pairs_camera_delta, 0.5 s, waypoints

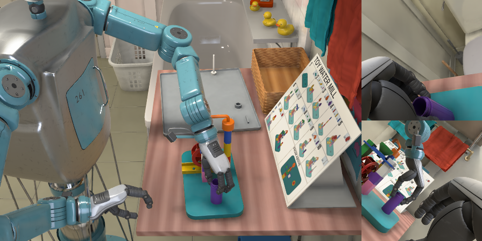R -106 229 1103, 67 47 58, 69 -69 -24, 36, tips 15 21 125, 21 72 125, 5 73 126. L 98 181 1183, 4 80 60, -60 -46 65, 26, tips 15 -25 124, 21 -66 125, 4 -67 125. Base. Camera 930, -4 -81 -59

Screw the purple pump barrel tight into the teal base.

R: position x=+0 y=+0 z=+0 grip=-1 thumb thumb_x=+0 thumb_y=+0 thumb_z=+0 index index_x=+0 index_y=+1 index_z=+0 middle middle_x=+0 middle_y=+0 middle_z=+0 | L: position x=+2 y=+0 z=+2 rotation rx=+1.3 ry=+32.5 rz=+24.4 grip=-15 thumb thumb_x=+1 thumb_y=-17 thumb_z=-5 index index_x=-1 index_y=+10 index_z=-3 middle middle_x=+0 middle_y=+5 middle_z=-2 | base forward=+0 left=+0 turn_left=+0.0
